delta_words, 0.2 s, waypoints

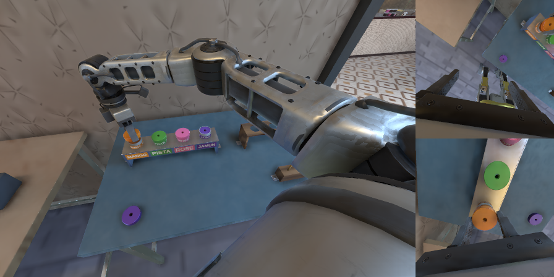R -265 353 369, 0 100 0, 66 0 -75, 52. L -336 143 71, 0 100 0, 82 0 58, 110. Base. Head -35 46. Camera 494, 0 72 70, 100 0 0

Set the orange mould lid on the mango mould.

R down 9 close 10 L right 0 B500500500
